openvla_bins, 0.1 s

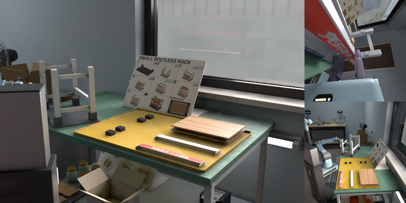R -543 -63 1540, 99 -2 13, 1 -97 -25, 25. Base. Camera 492, 0 -97 -26

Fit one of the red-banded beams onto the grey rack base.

130 130 130 128 128 128 54 128 128 128
